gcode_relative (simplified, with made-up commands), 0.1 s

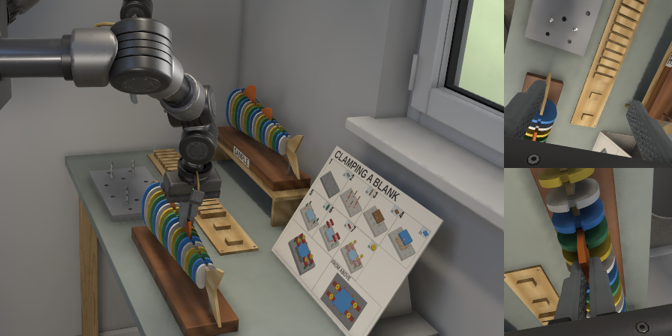R 527 -7 164, -9 26 -96, -94 -33 0, 5. L 427 324 345, 16 20 -97, 87 43 24, 84. Base. Camera 544 -1387 835, 8 93 -37, 100 -6 7

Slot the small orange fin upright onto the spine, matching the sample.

T1 G91 G1 X-0.1 Y0.3 Z0.5 A0.0 B0.0 C0.0 S26.3
